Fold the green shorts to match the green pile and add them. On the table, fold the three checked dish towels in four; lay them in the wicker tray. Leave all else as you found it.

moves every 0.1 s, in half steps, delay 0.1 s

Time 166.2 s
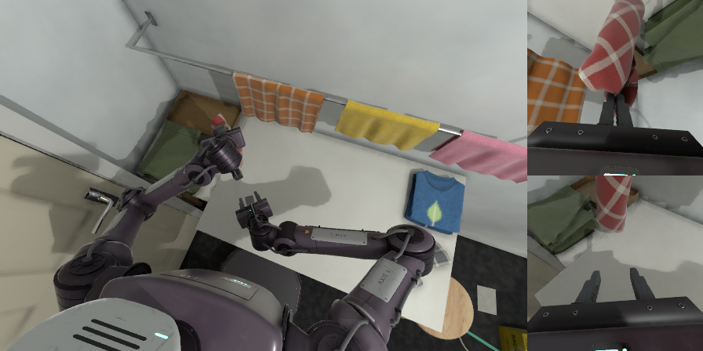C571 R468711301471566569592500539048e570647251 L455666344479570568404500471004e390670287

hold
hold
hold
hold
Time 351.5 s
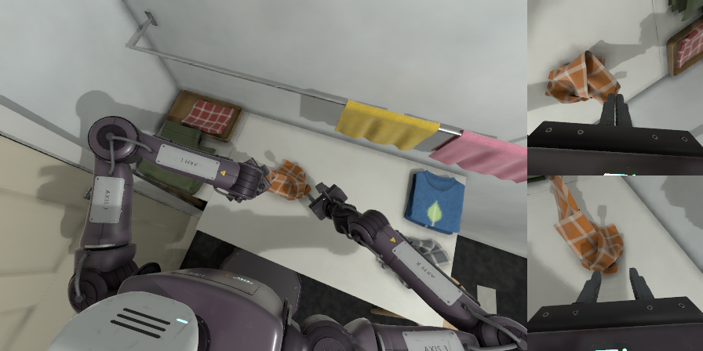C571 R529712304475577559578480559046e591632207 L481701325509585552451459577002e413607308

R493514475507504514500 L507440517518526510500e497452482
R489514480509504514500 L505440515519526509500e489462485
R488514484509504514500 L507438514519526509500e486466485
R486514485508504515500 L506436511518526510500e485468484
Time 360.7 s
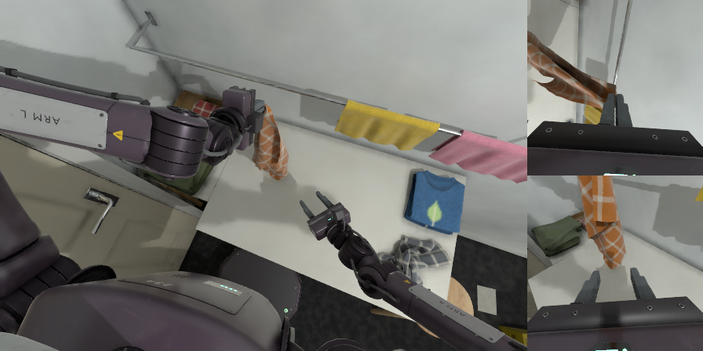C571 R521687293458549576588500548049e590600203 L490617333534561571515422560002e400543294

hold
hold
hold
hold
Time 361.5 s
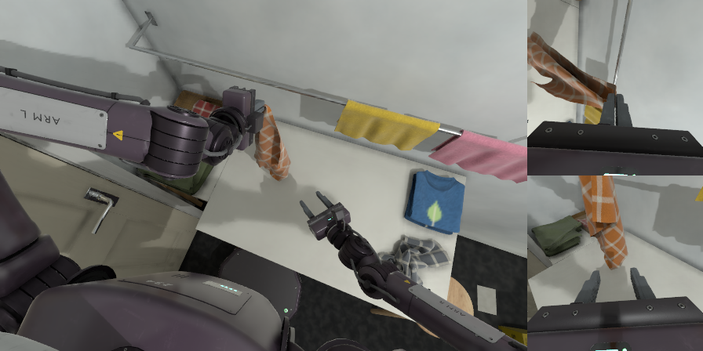C571 R521687293458549576588500548049e590600203 L490617333534561571515422560002e400543294

hold
hold
hold
hold
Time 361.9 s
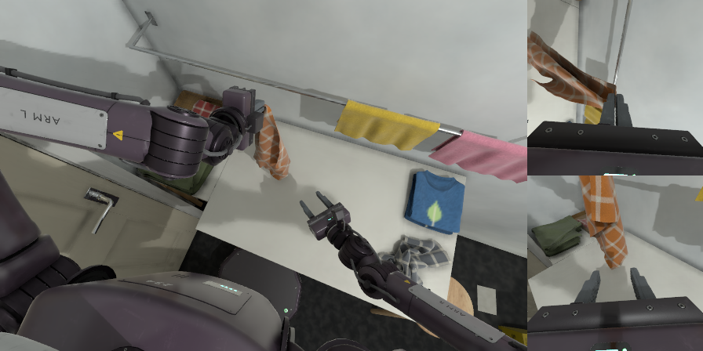C571 R521687293458549576588500548049e590600203 L490617333534561571515422560002e400543294

hold
hold
hold
hold
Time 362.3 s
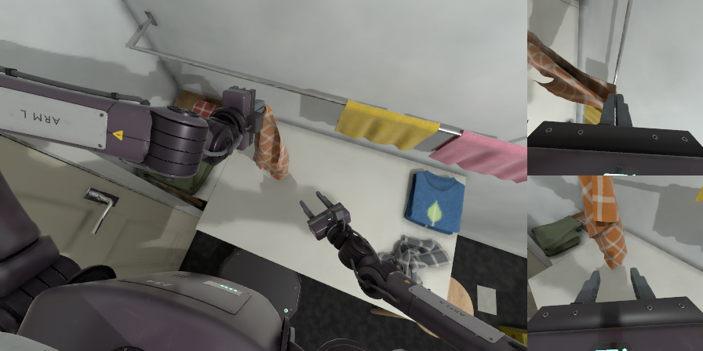C571 R521687293458549576588500548049e590600203 L490617333534561571515422560002e400543294

hold
hold
hold
hold
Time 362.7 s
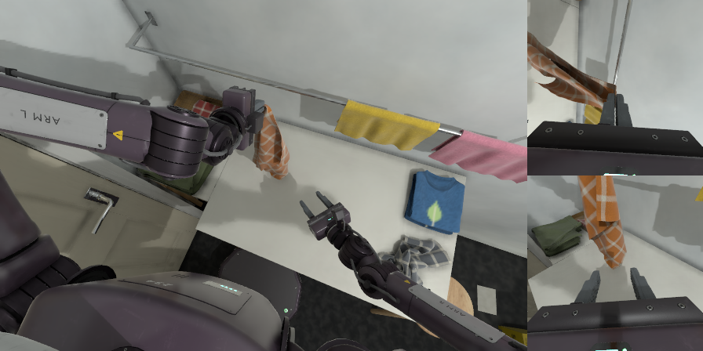C571 R521687293458549576588500548049e590600203 L490617333534561571515422560002e400543294

hold
hold
R494488500503506500500
R490474502506514500497
R483466507509522502500
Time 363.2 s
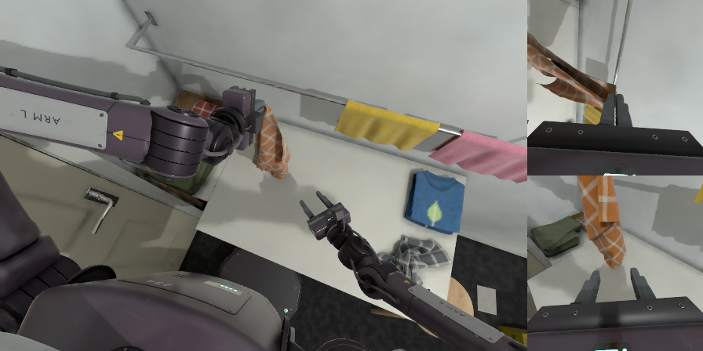C571 R521686293460549578589500546049e590600203 L490617333534561571515422560002e400543294

R478464513511526502500
R473466516511526502500
R467470519511528502500
R466476521510528501497
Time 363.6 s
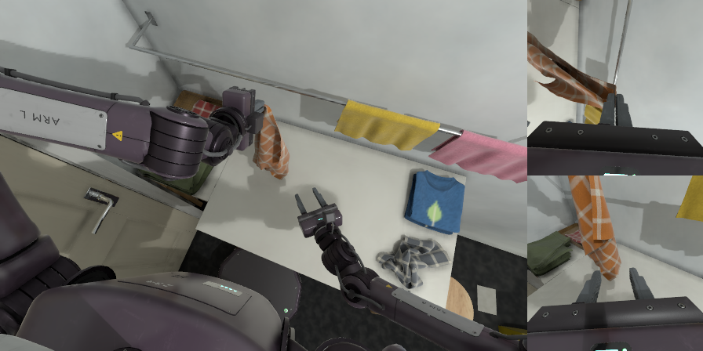C571 R517680295472543586595498532046e589606208 L490617333534561571515422560002e400543294

R462482522510528501495
R459486523513528501500
R458490524513528501500e431610554
R454496531511528502500e414614534
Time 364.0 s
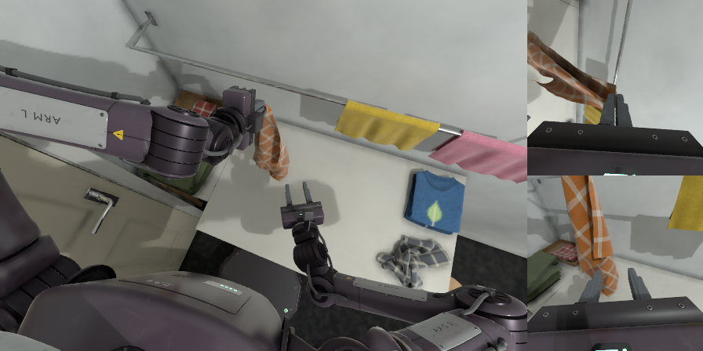C571 R509675302493535593600498509041e581624223 L490617333534561571515422560002e400543294

R450500536511526502496e403614511
R457502531510522501500e410592491
R469502523506516500500e431562485
R484500512503508500500e464532490
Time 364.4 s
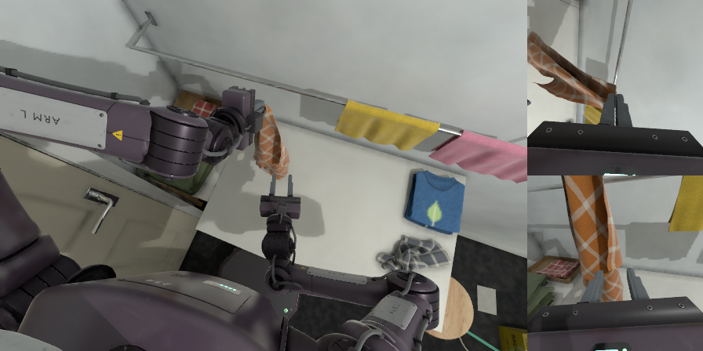C571 R499675309510528596599500489037e562647226 L489617333534561571515422560002e400543294

hold
hold
hold
hold
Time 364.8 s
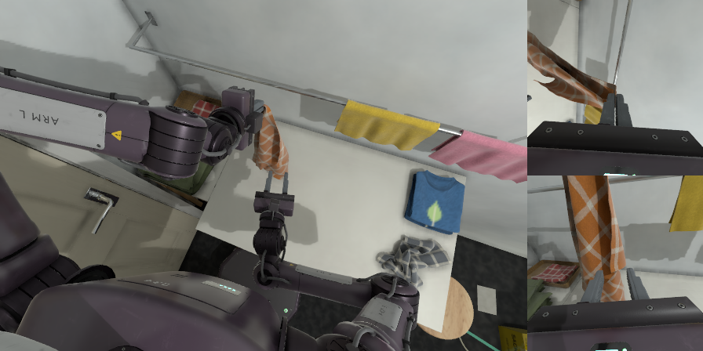C571 R498675311514527595599500486037e558651225 L489617333534561571515422560002e400543294

hold
hold
hold
hold
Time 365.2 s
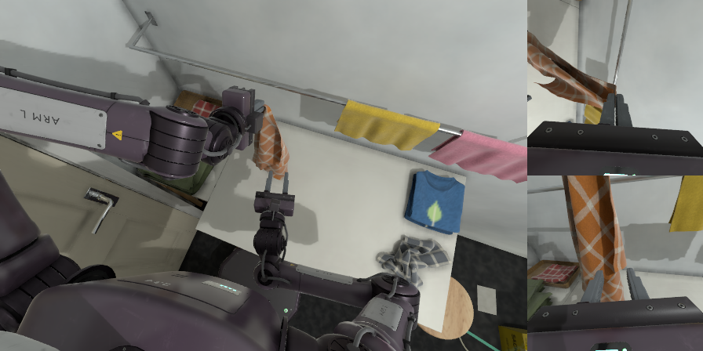C571 R498675311514527595599500486037e558651225 L489617333534561571515422560002e400543294

hold
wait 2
R504504520e501498498
R511508542e501500496
R512510545e500502494
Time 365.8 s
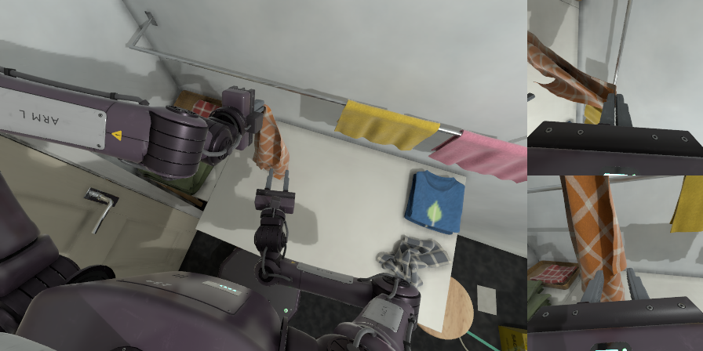C571 R498676314514527595599500486037e558651224 L489617333534561571515422560002e400543294

R508508539e497504495
R506506529e498500499
R504504520
hold
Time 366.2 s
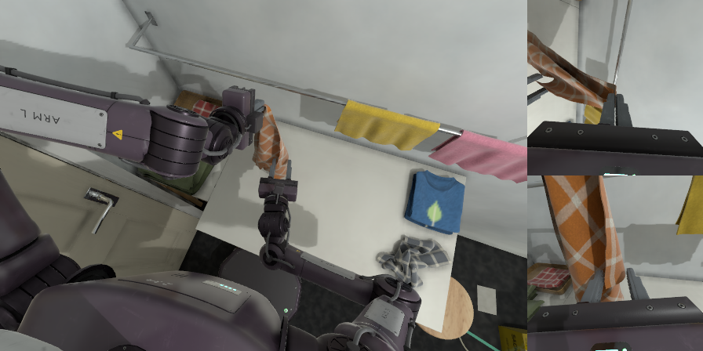C571 R501678323514527595599500486037e557652223 L490617333534561571515422560002e400543294

R500498500
hold
R498498499500500500489
hold
hold
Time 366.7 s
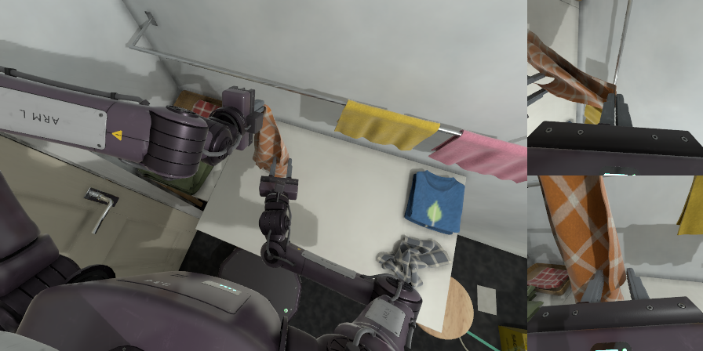C571 R501678323514527595599500486037e557651224 L489617333534561571515422560002e400543294

hold
R497498497500500500489
hold
hold
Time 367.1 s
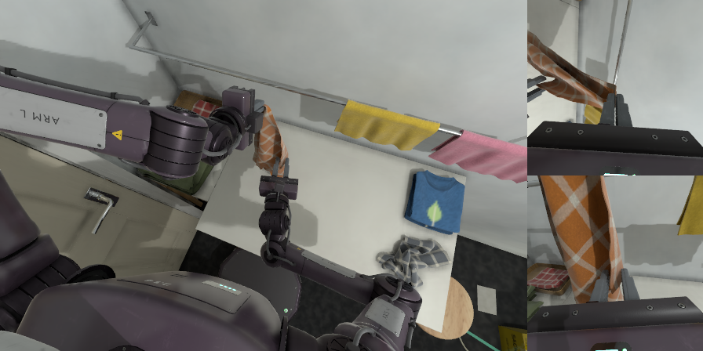C571 R501678323514527595599500486015e557651224 L489617333534561571515422560002e400543294

hold
R500498497501500498492
hold
R498500499500500500500
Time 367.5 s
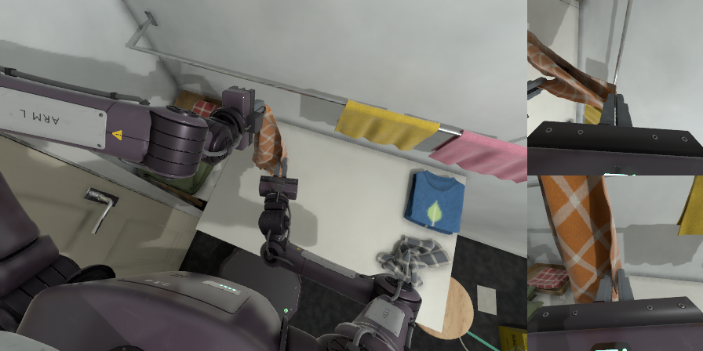C571 R501678323514526595599500486004e557651224 L489617333534561571515422560002e400543294

hold
hold
R500498497500500500495
hold
hold
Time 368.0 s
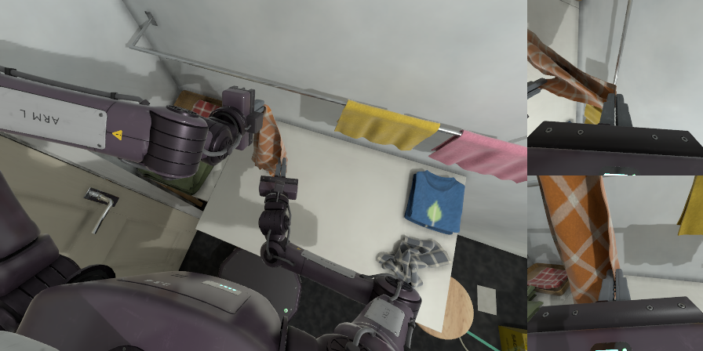C571 R501678324514527595599500486002e557651224 L489617333534561571515422560002e400543294

hold
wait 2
R504492501500496494500 L493498499
R513486503496490489500 L489498501499498502500
R522480506493486483500 L486498501499496502500
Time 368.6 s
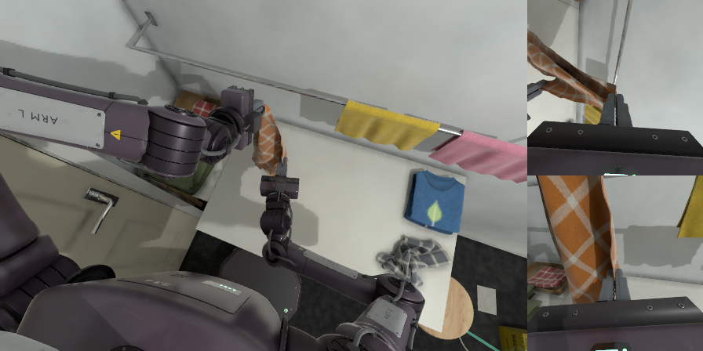C571 R502677324512527596599497488002e558651224 L489617333534562571515422561002e399543294

R526476507494484479500 L486498501499496502500
R526474507493482478500 L483500501499496502500
R525474508493480478500 L480500501499496502500
R523476507493480478500 L480500501497496500500
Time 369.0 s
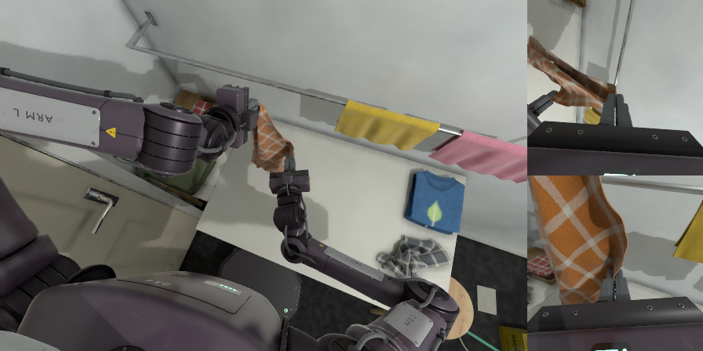C571 R508672326505531595598481501002e569642223 L486617334531563571514423562002e398543294

R523476507494482479500 L480500501497494500500
R520476507493482478500 L479500503
R518476507493482478500 L479498503499496502500
R518476507493482478500 L479500500497496500500
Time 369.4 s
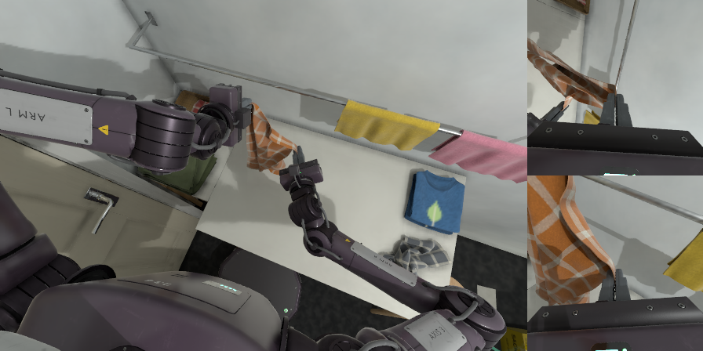C571 R513667328497536593592465516002e578631220 L482618335528564571512424564002e395544294

R516476506493482478500 L479500500497494500500
R515476508493482478500 L479500500
R512476508493482478500 L480500501499496502500
R509476508492482479500 L479500503499496502500e493498496
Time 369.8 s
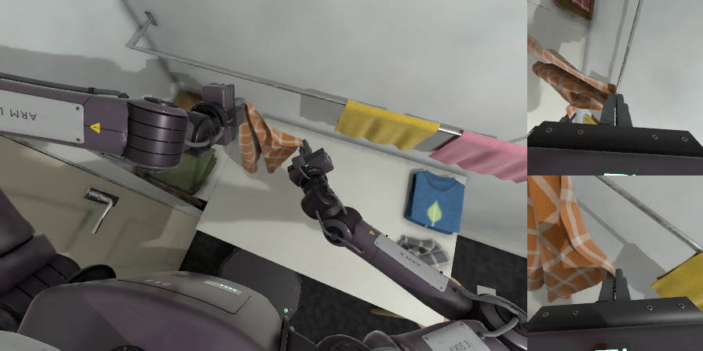C571 R517662330491541591582451530002e584621218 L477618336525566571510425566002e392544293

R509476508492482479500 L479500503497494500500
R506476508493482478500 L479500500497494500500
R503478508493480478500e507472517 L477502502497496500500
R503478508493482478500e504476520 L477506502497496500500
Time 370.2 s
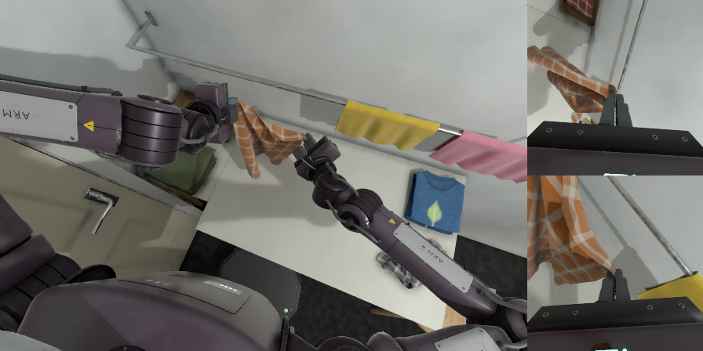C571 R519657332486548587568441544002e586614218 L474618337522567571508427567002e391544293

R503478508493482478500 L477510502499494502500
R502478507493482478500 L477516502497494503500
R503476508493482478500 L479520500496494502500
R502476507493482478500 L479524500497494500500
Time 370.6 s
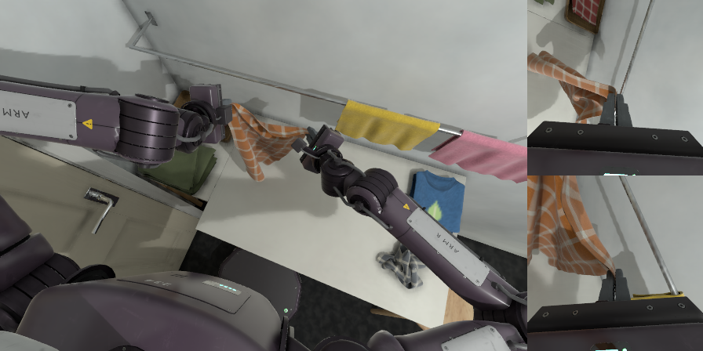C571 R521652334484555582550434555002e587610222 L469621338518569570506428569002e389545293

R502476507493482478500 L477528499497496500500
R502478507493482478500 L476530500497496500500
R500476506493482478500 L476532500497494500500
R500476506493482478500 L476536500499494502500
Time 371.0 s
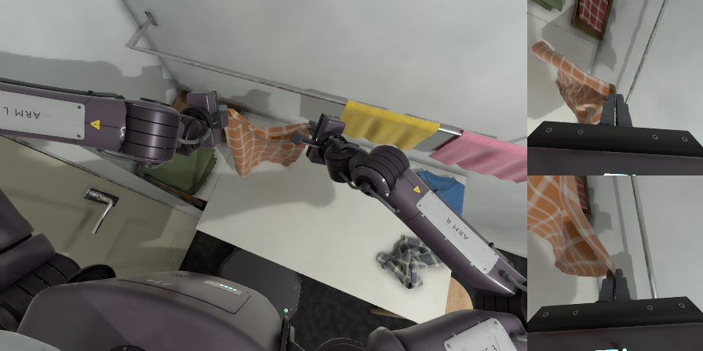C571 R522648336483563576531430565002e587607227 L465628338515571569504430571002e387548295

R500478506493484478500 L479538500499494502500e503512508
R500478506493484478500 L479540500497494500500e503514508
R500476506493482478500 L479538500497496500500
R499480504493486483500 L480530499497496500500
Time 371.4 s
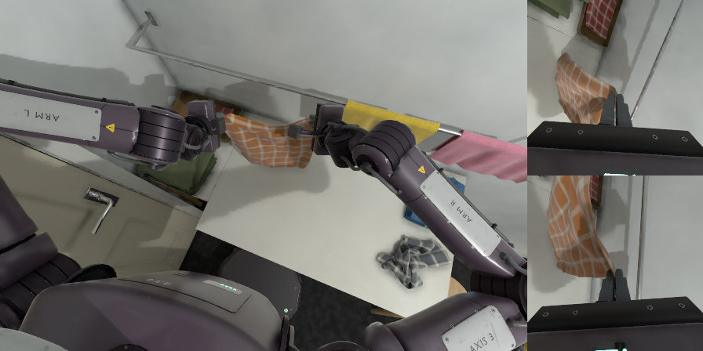C571 R522643338484569570510430571002e585604234 L460637339512572568501431572002e388550297

R496488502496492489500 L486520498
R497494497498496493500 L493510496
R498496496
L498498496
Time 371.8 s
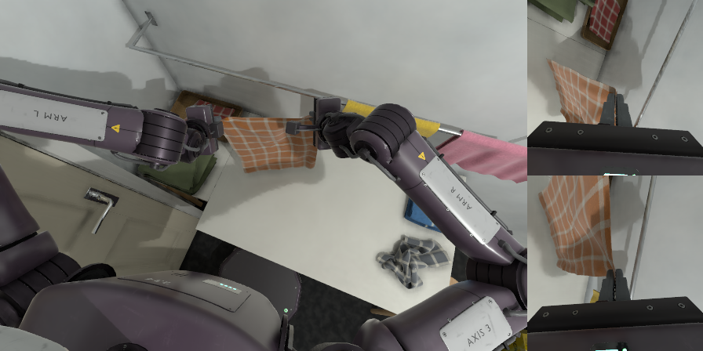C571 R522641339485573567500432573002e584602239 L458641339511573568500432573002e387553298

hold
hold
hold
L498498499
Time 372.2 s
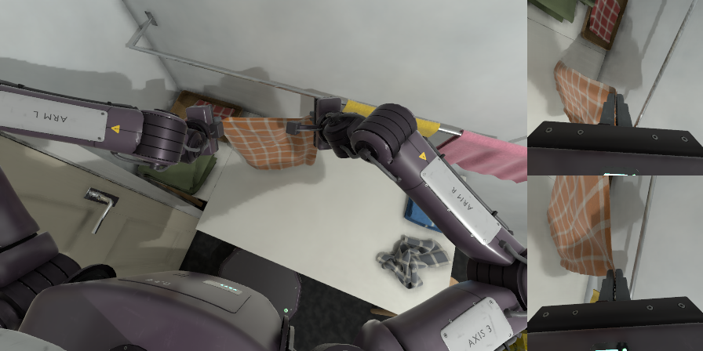C571 R522641339485573567500432573002e584602239 L458641339511573568500432573002e387553298

hold
L500498497
hold
hold
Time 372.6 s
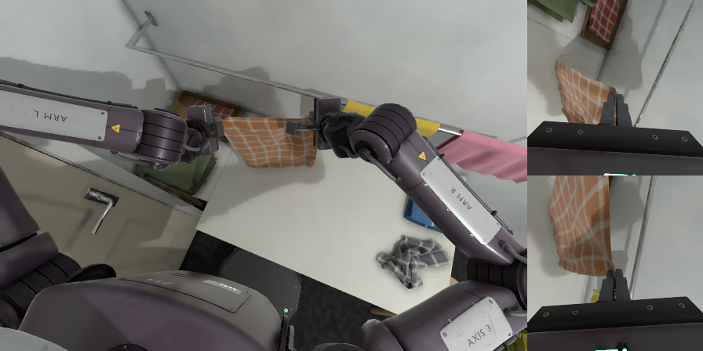C571 R522641339485573567500432573002e584602239 L458641339511573568500432573002e387553298

hold
hold
hold
hold
